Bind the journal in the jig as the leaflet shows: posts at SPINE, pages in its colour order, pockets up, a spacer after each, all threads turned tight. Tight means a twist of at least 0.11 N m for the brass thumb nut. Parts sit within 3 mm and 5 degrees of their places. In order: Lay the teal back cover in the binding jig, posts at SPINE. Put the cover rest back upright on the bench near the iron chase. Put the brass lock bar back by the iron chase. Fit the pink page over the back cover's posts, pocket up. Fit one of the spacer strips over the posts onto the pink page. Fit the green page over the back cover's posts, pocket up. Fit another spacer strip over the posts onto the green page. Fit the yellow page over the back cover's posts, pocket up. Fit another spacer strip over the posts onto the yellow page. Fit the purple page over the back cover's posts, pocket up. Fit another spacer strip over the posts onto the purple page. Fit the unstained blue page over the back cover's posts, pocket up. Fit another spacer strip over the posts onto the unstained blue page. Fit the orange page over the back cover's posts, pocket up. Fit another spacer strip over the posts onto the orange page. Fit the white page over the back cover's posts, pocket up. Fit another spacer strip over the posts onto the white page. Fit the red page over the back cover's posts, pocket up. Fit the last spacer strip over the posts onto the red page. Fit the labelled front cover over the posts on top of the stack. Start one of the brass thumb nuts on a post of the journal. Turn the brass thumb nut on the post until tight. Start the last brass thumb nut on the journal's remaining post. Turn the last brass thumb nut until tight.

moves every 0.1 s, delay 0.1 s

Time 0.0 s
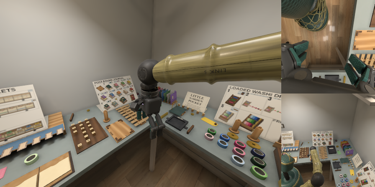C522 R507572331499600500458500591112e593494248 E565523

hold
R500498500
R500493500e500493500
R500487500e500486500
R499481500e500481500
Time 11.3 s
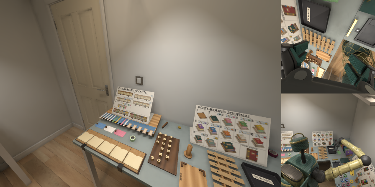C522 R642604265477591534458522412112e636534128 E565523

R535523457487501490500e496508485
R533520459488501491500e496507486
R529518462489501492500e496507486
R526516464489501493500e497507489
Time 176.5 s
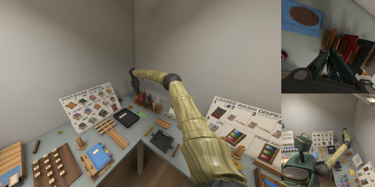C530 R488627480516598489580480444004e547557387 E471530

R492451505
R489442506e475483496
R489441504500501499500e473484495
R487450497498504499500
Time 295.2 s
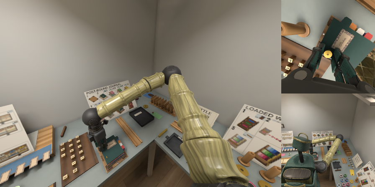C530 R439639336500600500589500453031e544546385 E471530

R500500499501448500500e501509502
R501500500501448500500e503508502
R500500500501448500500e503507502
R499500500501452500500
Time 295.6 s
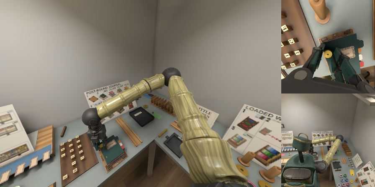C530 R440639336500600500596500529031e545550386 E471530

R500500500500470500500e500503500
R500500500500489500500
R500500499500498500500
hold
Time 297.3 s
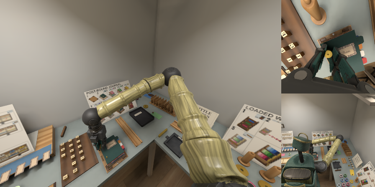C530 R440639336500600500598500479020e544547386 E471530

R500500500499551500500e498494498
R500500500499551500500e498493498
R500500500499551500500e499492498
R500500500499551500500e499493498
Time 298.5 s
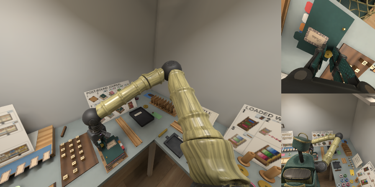C530 R439640336499600500436500424020e542538383 E471530

hold
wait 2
R500499500500504500500
R500499500500522500500e499498499
R500500500499538500500
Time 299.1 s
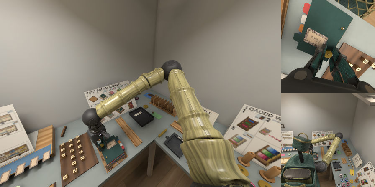C530 R439640336499600500431500428020e542537382 E471530

R500500500499530500500
hold
hold
hold
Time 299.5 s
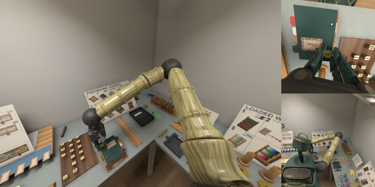C530 R439640336499600500411499454022e541535382 E471530

R501499499500500500518
Re501504501
R500499500
hold
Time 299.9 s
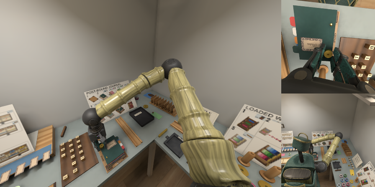C530 R440639336499600500411499454040e542536382 E471530

R499497500
R499491499
R500482499
R500473500e507486494
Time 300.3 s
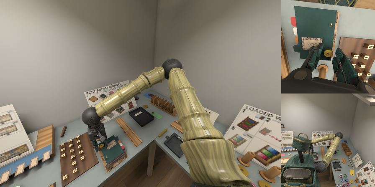C530 R439637336499600500411499454040e543534381 E471530

R500471500e507487494
R500478499e505491496
R500488499e503495498
R500495500e501498499
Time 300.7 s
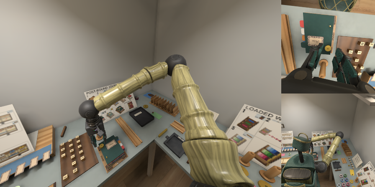C530 R439626336499600500411499454040e545529380 E471530

hold
hold
hold
B498500501
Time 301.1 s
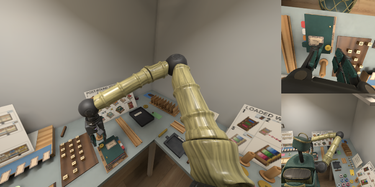C530 R440626336499600500411499454040e546529379 E471530

R500500500 B491500501
B482500501
B473500502
B464500503
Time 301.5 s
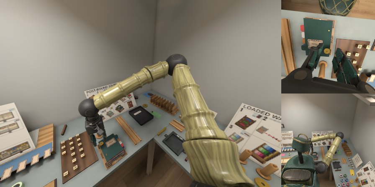C530 R440626336500600500411499454040e546529379 E471530

B456500503
B448500504
B442500505
B437500505
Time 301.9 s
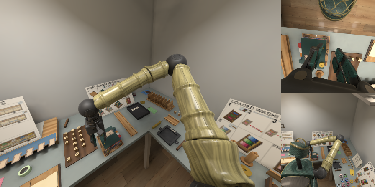C530 R440626336500600500411499454040e546529379 E471530

B433500505
B431500505
B430499506
B430499506
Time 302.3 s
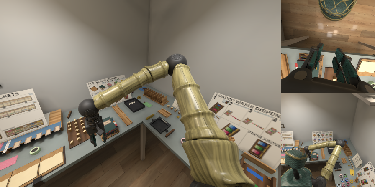C530 R440626336499600500411499454040e546529380 E471530

B431500503
B435500503
B441500505
B447500504
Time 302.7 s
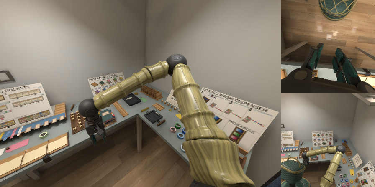C530 R439625336499600500411499454040e544529383 E471530

B453500503
B461500503
B470500503
B479500502
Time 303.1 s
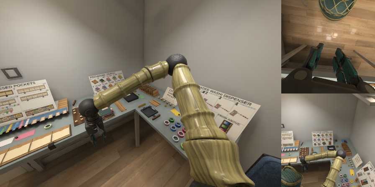C530 R439626336499600500411499454040e545529380 E471530

B488500501
B492500499
B483500497
B469500496
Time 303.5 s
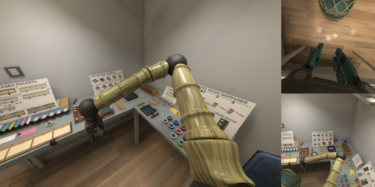C530 R440626336500600499411499454040e547529378 E471530

R502497495501500500500 B461500496
B461500496
B472500497
B487500499
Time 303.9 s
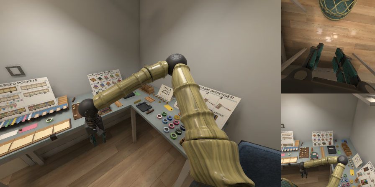C529 R439625336500600500411500454040e545529380 E471530

hold
hold
hold
hold
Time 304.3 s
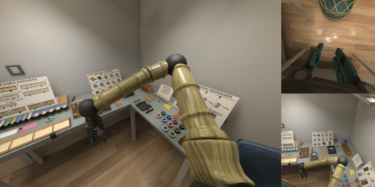C530 R440626336500600500411500454040e545529379 E471530

hold
R500500501
R505500506500499500500
R511501513501498500500
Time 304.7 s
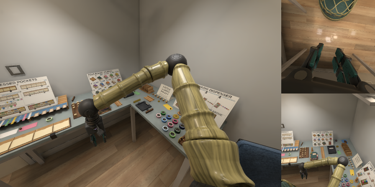C530 R440626337500600500411500454040e547529380 E471530

R521504527504495499500e525505501
R530506539507493497500e533505500
R536506546509491496500e538503498
R539505550511490496500e540502495
